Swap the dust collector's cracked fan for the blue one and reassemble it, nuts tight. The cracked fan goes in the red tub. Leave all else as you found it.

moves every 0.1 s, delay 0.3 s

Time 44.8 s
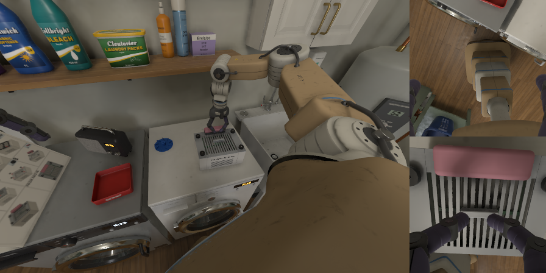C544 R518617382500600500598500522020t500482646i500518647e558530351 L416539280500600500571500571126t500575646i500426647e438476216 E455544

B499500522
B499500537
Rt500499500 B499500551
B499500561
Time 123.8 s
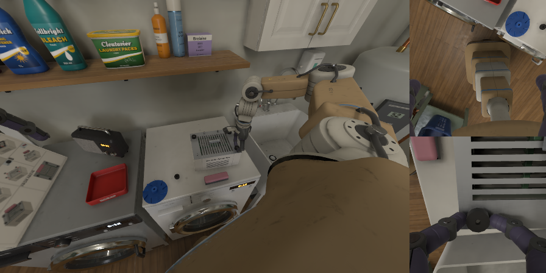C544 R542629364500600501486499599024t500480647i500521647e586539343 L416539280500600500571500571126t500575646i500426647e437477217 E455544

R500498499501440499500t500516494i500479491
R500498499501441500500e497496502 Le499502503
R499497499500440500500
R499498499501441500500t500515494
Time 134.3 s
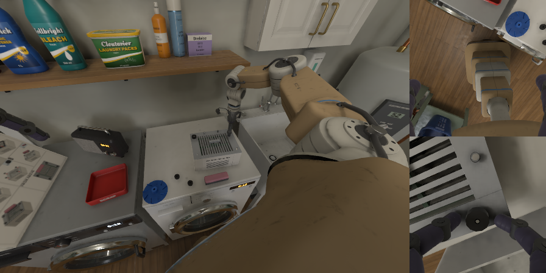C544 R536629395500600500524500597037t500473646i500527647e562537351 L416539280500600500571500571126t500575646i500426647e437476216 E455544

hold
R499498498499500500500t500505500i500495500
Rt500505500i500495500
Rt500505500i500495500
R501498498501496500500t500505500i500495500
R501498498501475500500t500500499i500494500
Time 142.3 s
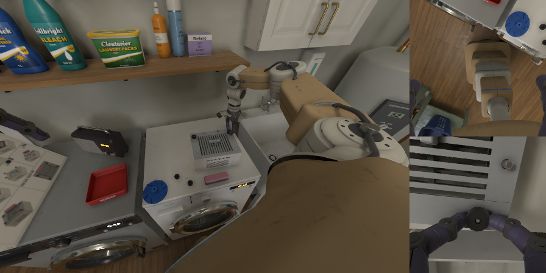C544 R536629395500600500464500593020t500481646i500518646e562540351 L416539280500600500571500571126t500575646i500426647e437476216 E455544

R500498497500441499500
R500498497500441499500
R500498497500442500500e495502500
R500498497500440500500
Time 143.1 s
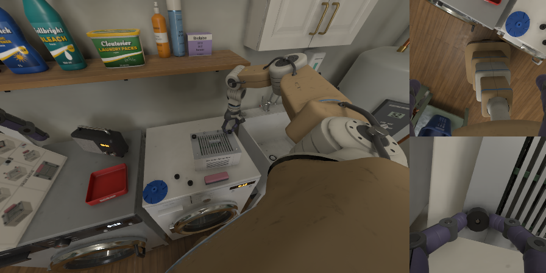C544 R536629395500600500415500447020t500481646i500518646e562536351 L416539280500600500571500571126t500575646i500426647e437476216 E455544

R501498498500442500500
R501498498500441500500e496501502
R501498498501440500500e499505500
R501498498501442500500
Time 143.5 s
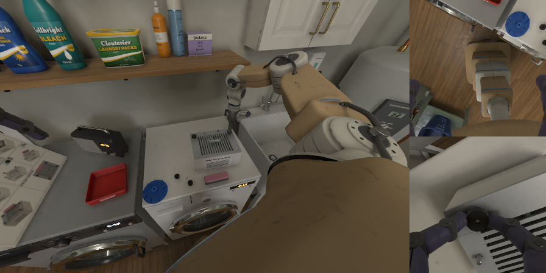C544 R536629395500600500487500401020t500481646i500518646e562536351 L416539280500600500571500571126t500575646i500426647e437476216 E455544

R501498498501441499500
R500498498501441499500e496502501
R500498498500441500500
R500498498500441500500e496503500
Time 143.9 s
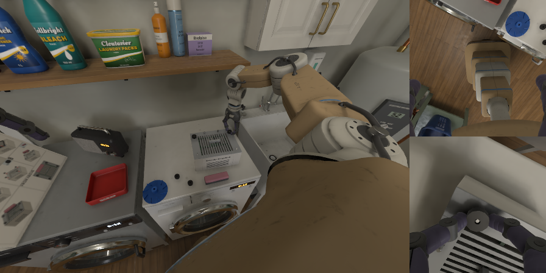C544 R536629395500600500568500427020t500481646i500518646e562536351 L416539280500600500571500571126t500575646i500426647e438476216 E455544

R500498498500445500500
R500498498500465500500
hold
hold
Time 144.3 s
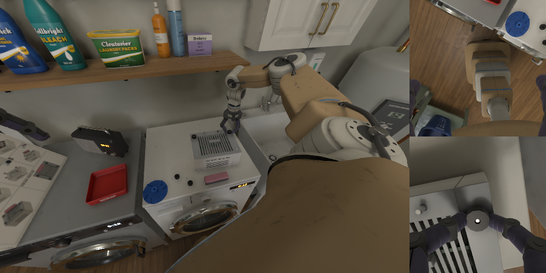C544 R536629395500600500600500506020t500481646i500518646e561536351 L416539280500600500571500571126t500575646i500426647e437477216 E455544

hold
Rt500508497i500488496
Rt500501500i500499500
R500498498500501500500t500498500i500502500
R500498498500506500500t500496500i500504500
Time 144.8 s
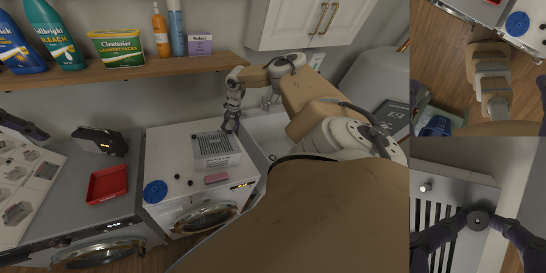C544 R536629395500600500593500535020t500481646i500518647e561536352 L416539280500600500571500571126t500575646i500426647e437477216 E455544

R500499498500525500500t500494500i500506500
R500499498500545500500i500506500
R501498498500554500500t500497500i500504500
R501498498501557500500i500501500
R500498497500559500500
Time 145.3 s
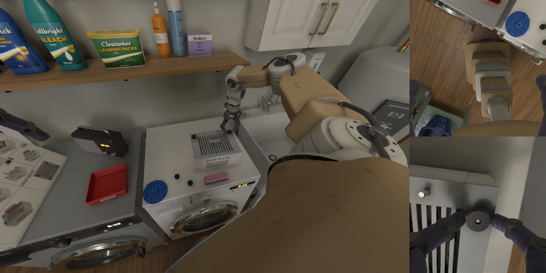C544 R536629395500600500598500519028t500477646i500522647e561536352 L416539280500600500571500571126t500575646i500426647e437477216 E455544

R500498497500560500500
R500498498500559500500
R500498498500559500500e496501499
R500498497500558500500
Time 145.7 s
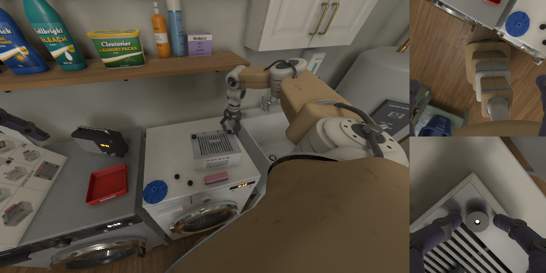C544 R536629395500600500580500440035t500474646i500525647e562539351 L416539280500600500571500571126t500575646i500426647e437476216 E455544

R500498498500558500500e496501501
R501498498500559500500 Le500500504
R500498498500560500500
R500498498500560500500e496502501
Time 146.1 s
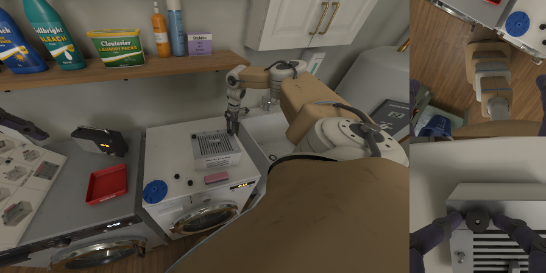C544 R536628395500600500504500400034t500474646i500525647e562540351 L416539280500600500571500571126t500575646i500426647e437476216 E455544

R500499497500560500500e497501501 Le500503504
R500497497500558500500e496499501
R500498498500559501500
R500500498500559500500e496502501
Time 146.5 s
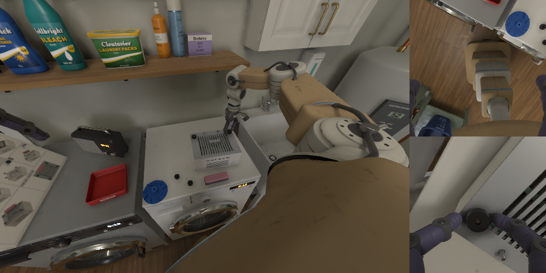C544 R536628395500600500425500434034t500474646i500525647e562540351 L416538280500600500571500571126t500575646i500426647e437477216 E455544

R501498498500559500500 Le500503504
R501497498500560500500
R500498498500559501500
R500500497500558500500e497502499
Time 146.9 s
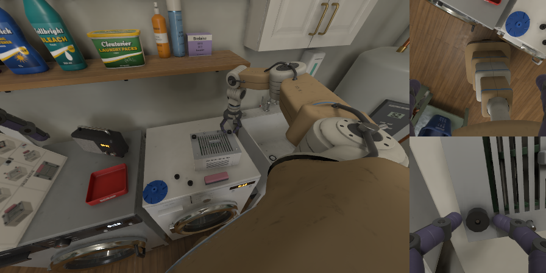C544 R536628395500600500401500515034t500474646i500525647e562539351 L416538280500600500571500571126t500575646i500426647e437477216 E455544

R500498497500560500500
R500497498500559500500e496499499
R501498498500555500500
R500498498500534500500
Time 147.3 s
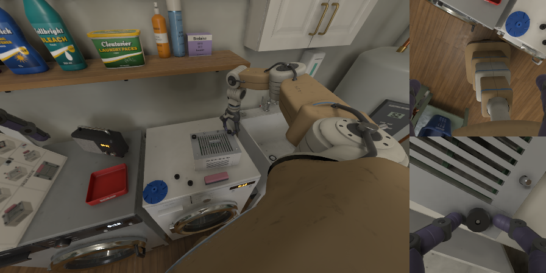C544 R536629395500600500449500586034t500474646i500525647e562540351 L416539280500600500571500571126t500575646i500426647e437477216 E455544

hold
hold
hold
hold
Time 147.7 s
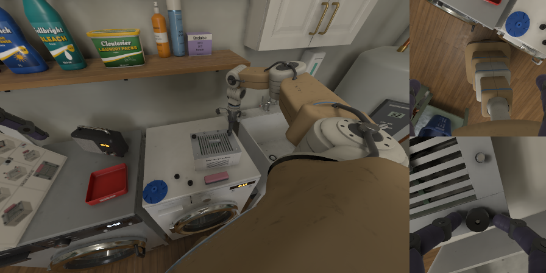C544 R536629395500600500520500598034t500474646i500525647e562540351 L416539280500600500571500571126t500575646i500426647e437476216 E455544

R500497497501500500500t500505500i500494500
hold
R499497498t500505500
Rt500505500i500494500
Rt500505500i500499499
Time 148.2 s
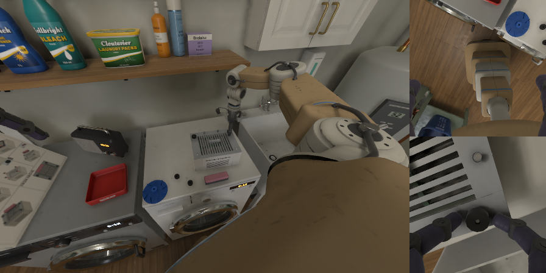C544 R536629395500600500521500598033t500475646i500524647e562540351 L416539280500600500571500571126t500575646i500426647e437477216 E455544

R500498498500496500500t500505498i500491497
R500498498500475500500t500510496i500483493
R500498498501453500500t500515494i500476490
R500498497501444500500t500515494
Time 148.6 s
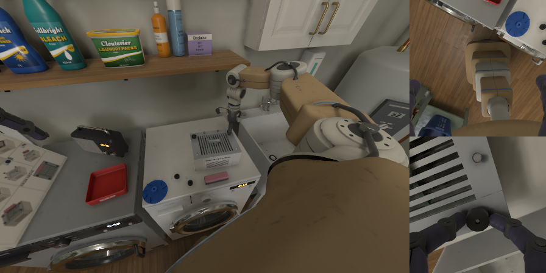C544 R536628395500600500521500598024t500480647i500520647e562540351 L416539280500600500571500571126t500575646i500426647e437477216 E455544

R501498497500441500500t500515494e496493502
R501498498500441499500
R500498498500441499500i500478491
R500498498500441500500
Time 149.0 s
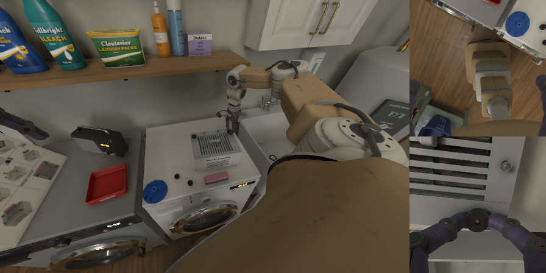C544 R536628395500600501465499593020t500481646i500518646e563539351 L416539280500600500571500571126t500575646i500426647e437477216 E455544

R500498498500441500500
R500498498501440500500
R500498498501441499500
R500498498501441499500e496503500
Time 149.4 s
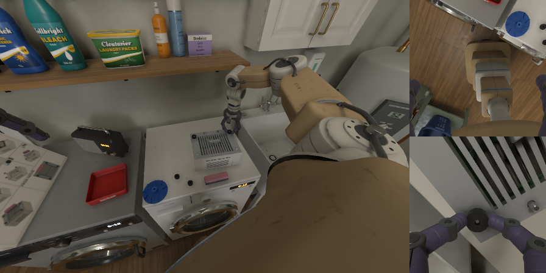C544 R536629395500600500406500533020t500481646i500517646e562537351 L416539280500600500571500571126t500575646i500426647e437477216 E455544

R500498498500442500500
R500498498500441500500
R500498498501441499500e497500501
R500498498501441499500
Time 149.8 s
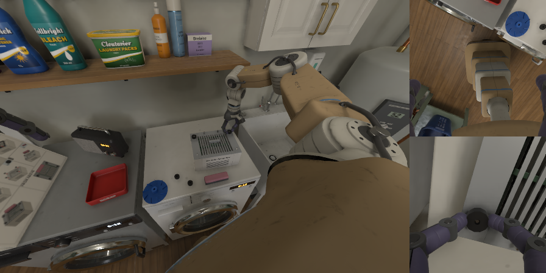C544 R536629395500600501415500447020t500481646i500517646e562536351 L416539280500600500571500571126t500575646i500426647e437477217 E455544

R500498498500441500500e496502501
R499498498500441500500
R499498498501441500500e498504500
R499498498501440499500
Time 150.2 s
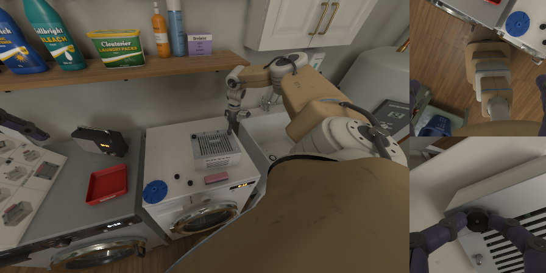C544 R536629395500600501487501401020t500481646i500517646e562535351 L416539280500600500571500571126t500575646i500426647e437477216 E455544

R499498498501440499500e495502500
R499498498500441500500
R500498498500441500500e497500501
R500498497500441500500e498503501
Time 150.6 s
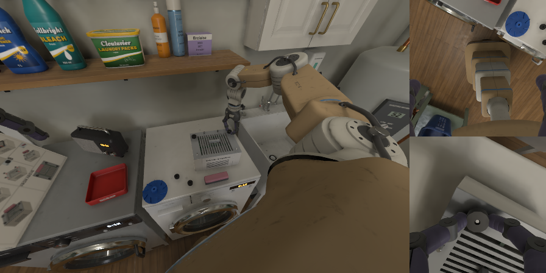C544 R536628395500600501569500427020t500481646i500517646e561535351 L416539280500600500571500571126t500575646i500426647e437477216 E455544

R500498497500444500500
R500498497500466500500
R500498497501488500500
hold
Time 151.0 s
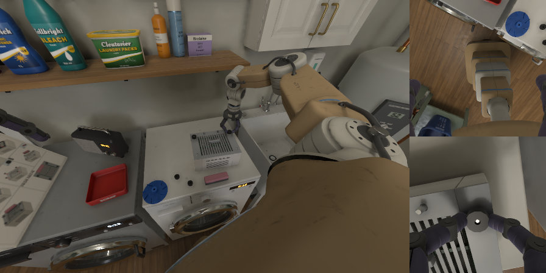C544 R536629395500600500600500507020t500481646i500517646e561536351 L416540280500600500571500571126t500575646i500426647e437477216 E455544

hold
Rt500511496i500484494
R500498497499501500500t500504499i500494499
R500498497499502500500t500499500i500501500
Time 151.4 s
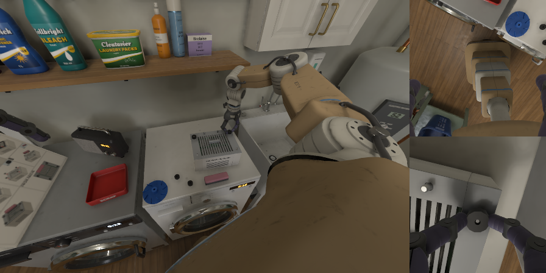C544 R536629395500600501593500537020t500481646i500518646e562535351 L416540280500600500571500571126t500575646i500426647e437476216 E455544

R500499497500506500500t500497500i500503500
R500499498500525500500t500495500i500504500
R500498498500545501500t500494500i500505500
R500498498500555501500t500496500i500505500
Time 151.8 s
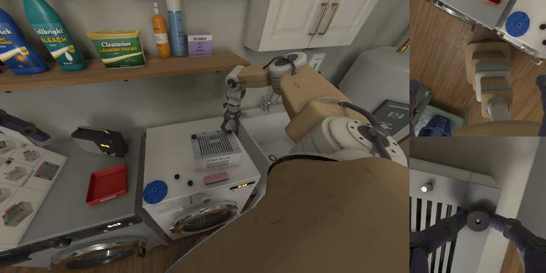C544 R536629395500600500594500535023t500480646i500520647e561535351 L416540280500600500571500571126t500575646i500426647e437477216 E455544

R501498498500557500500i500503500
R501499498500559500500i500501500
R500499498500559500500
R500498498500560500500
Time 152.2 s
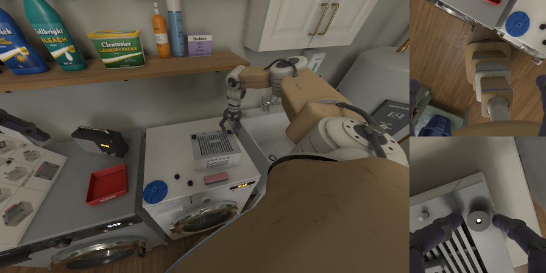C544 R536629395499600500595501470034t500475646i500525647e562538351 L416540280500600500571500571126t500575646i500426647e437477216 E455544

R500498497500558500500e497502500
R500498498500559500500
R500497498500560501500e496500502
R500498497500559501500 Le500500504
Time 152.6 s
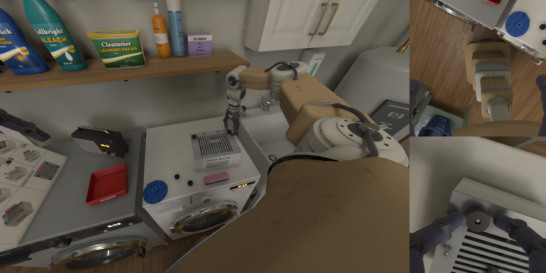C544 R536629395500600501538501407034t500474646i500525647e563540351 L416540280500600500571500571126t500575646i500426647e437476216 E455544

R500498498500558500500e496500501
R501499498499560500500
R499497498500559501500e496499502
R500499497500560501500
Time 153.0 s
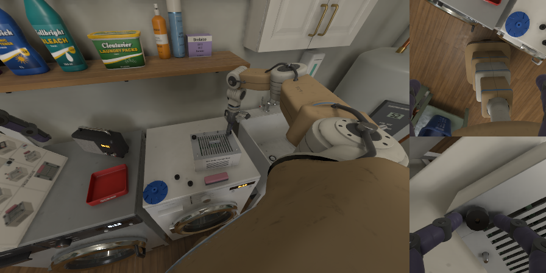C544 R536629395500600501452501412034t500474646i500525647e563541351 L416540280500600500571500571126t500575646i500426647e437476216 E455544

R500498498500560500500e495500500
R501498498499559500500
R500497498500560501500e497500502
R500498497500558501500
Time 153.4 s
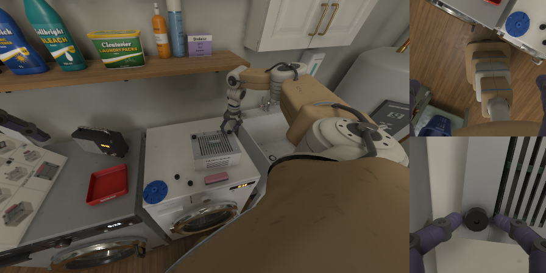C544 R536629395500600501402500481034t500474646i500525647e563541351 L416540280500600500571500571126t500575646i500426647e437476216 E455544

R500498497500558500500e496500500
R501499497500560500500
R500498498500559501500e497500502
R501498498500560501500e497498502
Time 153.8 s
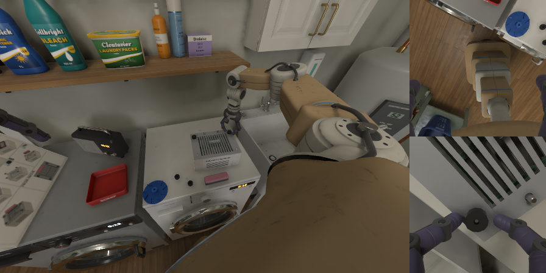C544 R536629395500600501423500564034t500474646i500525647e563541351 L416540280500600500571500571126t500575646i500426647e437477216 E455544

R500498498500556500500
R500498498500534500500
R500498498
hold
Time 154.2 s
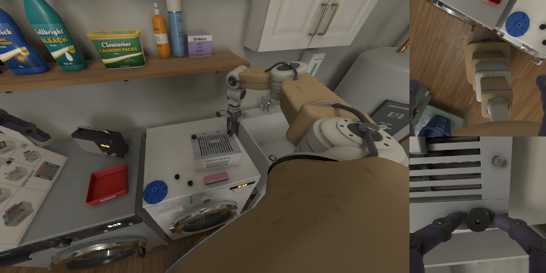C544 R536629395500600501500499600034t500474646i500525647e563540351 L416540280500600500571500571126t500575646i500426647e437477216 E455544

R500498498500500500500
hold
hold
Rt500504500i500495500
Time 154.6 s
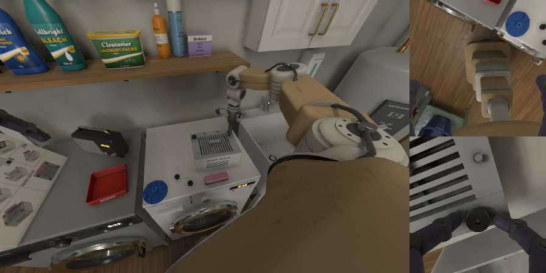C544 R536629395500600501520499598034t500474646i500525647e563541351 L416540280500600500571500571126t500575646i500426647e437477216 E455544

hold
Rt500504500i500495500
Rt500504500i500495500
Rt500504500i500495500
R500499498500496500500t500504500i500495500
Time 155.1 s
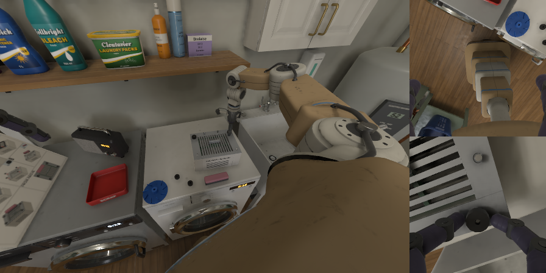C544 R536629395500600500520500598027t500478646i500522647e562541351 L416540280500600500571500571126t500575646i500426647e437477216 E455544

R500499498500476500500t500502499i500495498
R500498498500454500500t500508497i500487495
R500498497500443500500t500513495i500479491e496494501
R500498497500440500500t500515494i500478490
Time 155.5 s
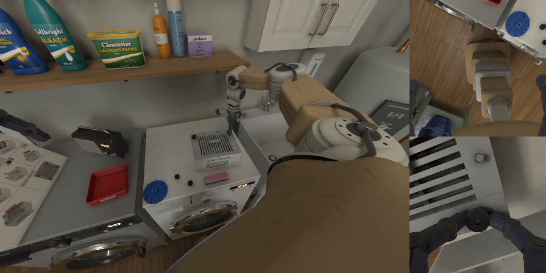C544 R536629395500600500513500599022t500480646i500519647e562541351 L416540280500600500571500571126t500575646i500426647e437477216 E455544

R500498497501442500500t500515494i500478490
R500498498501441500500
R500498498500441500500
R500497498500440500500
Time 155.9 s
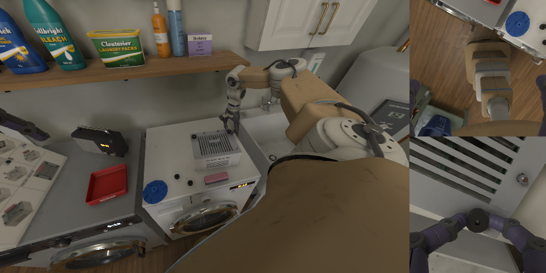C544 R536629395500600500436500577019t500481645i500517646e562538351 L416539280500600500571500571126t500575646i500426647e437477216 E455544

R500498498501441500500
R500498498501441499500
R500498498500442499500e494501502
R500498498500441500500
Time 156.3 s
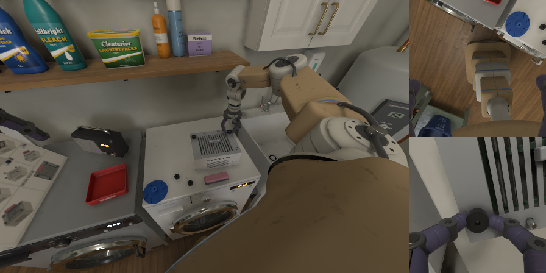C544 R536629395499600500400499498019t500482645i500517646e562537351 L416539280500600500571500571126t500575646i500426647e437477216 E455544

R500498498500440500500e497502502
R500498498501440500500
R500498498501441500500e498502501
R500498498501440500500
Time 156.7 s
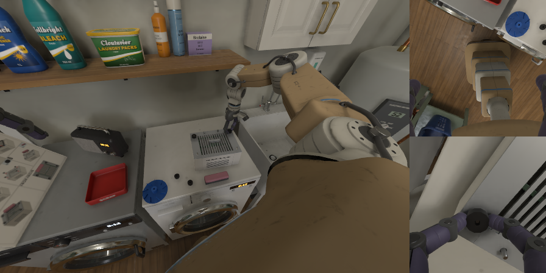C544 R536628395500600500437500422019t500481645i500517646e561535351 L416538280500600500571500571126t500575646i500426647e437477216 E455544

R500498498500440500500
R500498498500440499500e495502502
R500498498501441500500
R500498498501442500500e498502500
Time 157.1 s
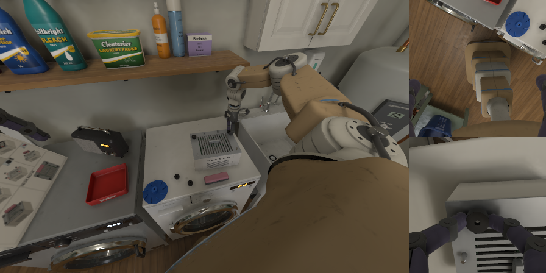C544 R536629395499600500521500402019t500482645i500517646e562536351 L416539280500600500571500571126t500575646i500426647e437477216 E455544

R500497498501440500500
R500497498500440500500e495501501
R500497498500442500500
R500497498501445500500e498501500
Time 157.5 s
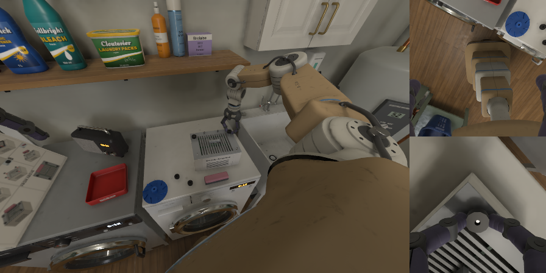C544 R536629395500600500589500454019t500482645i500517646e561535351 L416539280500600500571500571126t500575646i500426647e437477216 E455544

R500495498501465500500
R500494497500487500500
hold
hold
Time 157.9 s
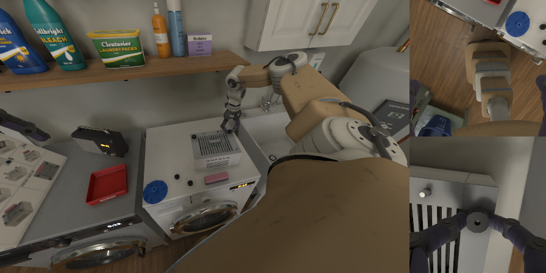C544 R536628395500600500595500532019t500482645i500517646e562535351 L416539280500600500571500571126t500575646i500426647e437476216 E455544

R500498498
hold
R500496498
R500488498
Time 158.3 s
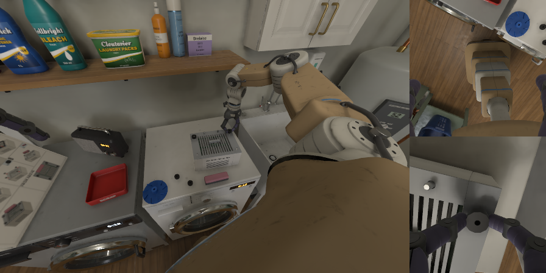C544 R536627395500600500593500537019t500482645i500517646e562535351 L416539280500600500571500571126t500575646i500426647e437477216 E455544

R498480496500502500500
R488478485500507500500
R477480473500513500500
R469483464500518499500
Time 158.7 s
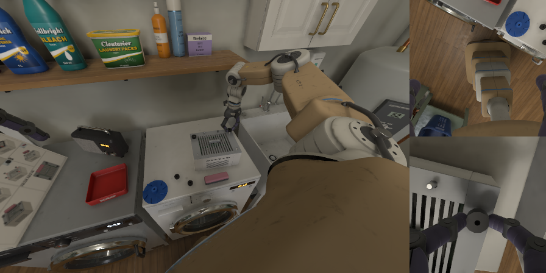C544 R536625395500600500593500537019t500482645i500517646e562534351 L416539280500600500571500571126t500575646i500426647e437477216 E455544

R464487460499520499500
R460490458499520500500e484491502
R460494457499519500500e480489502
R460497457499520500500e475495503
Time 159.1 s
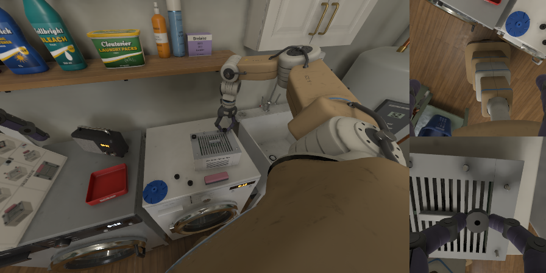C544 R525617384500600501599500517019t500482645i500517646e565530350 L416539280500600500571500571126t500575646i500426647e437477216 E455544

R460500457499520500500e469494502
R460503457499520501500e465495501
R462506457499519501500
R462510458499519500500
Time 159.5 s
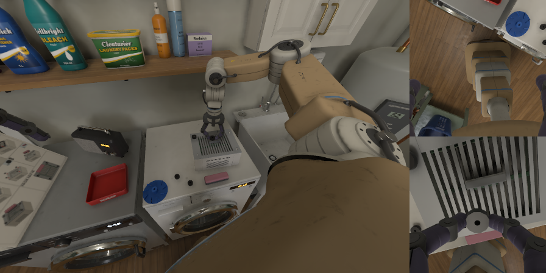C544 R508616366500600501599500488019t500482645i500517646e557527351 L416539280500600500571500571126t500575646i500426647e437477217 E455544

R462514459499519500500
R463519462500518501500
R465524462500518501500
R469530465500517500500
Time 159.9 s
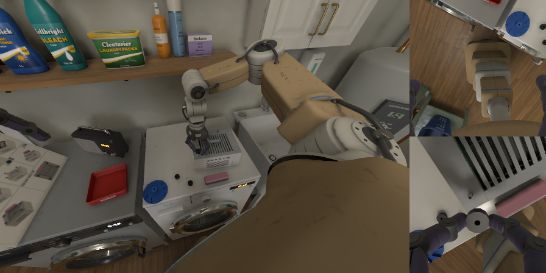C544 R492620349501600501592499461019t500482645i500517646e541527351 L416540280500600500571500571126t500575646i500426647e437477217 E455544

R472535469500515501500
R476541474500513501500
R481545479500511501500
R488542486500508501500
